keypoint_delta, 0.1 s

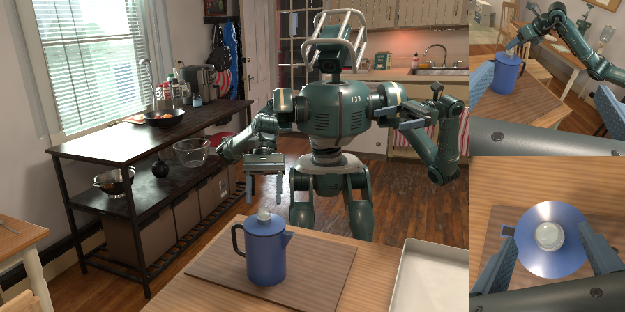R 49 436 845, -9 80 -59, -99 1 16, 67. L 451 294 1043, -97 7 -24, -24 -11 96, 110. Base. Camera 673, -2 34 94, 100 7 0

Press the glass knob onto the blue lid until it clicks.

R504468532505500499496500501 L500500500
